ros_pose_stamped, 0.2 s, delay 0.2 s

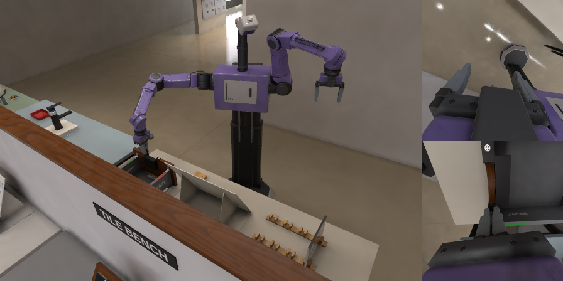R 503 -495 173, 0 0 -100, 97 -23 0, 8. L 345 466 498, 0 0 -100, 0 -100 0, 94. Base. Camera 1714 300 1157, -79 -25 -56, -26 96 -6
right_pose: {position: {x: 0.5026, y: -0.4950, z: 0.1735}, orientation: {x: 0.785, y: 0.619, z: -0.001, w: 0.000}}
right_gripper: {position: 0.0077}
left_pose: {position: {x: 0.3450, y: 0.4655, z: 0.4983}, orientation: {x: -1.000, y: 0.000, z: 0.000, w: 0.000}}
left_gripper: {position: 0.0940}
base: {forward: 0.0000, left: 0.0000, turn_left: 0.000}

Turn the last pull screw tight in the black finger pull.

right_pose: {position: {x: 0.5036, y: -0.4945, z: 0.1734}, orientation: {x: 0.981, y: 0.195, z: 0.001, w: 0.000}}
right_gripper: {position: 0.0000}
left_pose: {position: {x: 0.3457, y: 0.4656, z: 0.4980}, orientation: {x: -1.000, y: 0.000, z: -0.001, w: 0.000}}
